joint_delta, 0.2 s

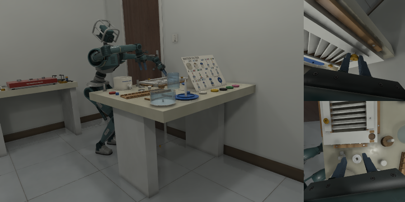R joints 103 43 -93 102 -77 77 170, 476 -124 913, 10 28 -96, 93 -37 0, 48. L joints 82 63 -91 101 61 -57 45, 571 325 804, 56 -2 -83, 3 100 0, 24. Torso joints 260. Base. Camera 1205 -1986 1055, -33 92 -22, 94 32 -6

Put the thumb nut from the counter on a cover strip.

R500499500499500500500500 L493498499495498508501476 B500500500
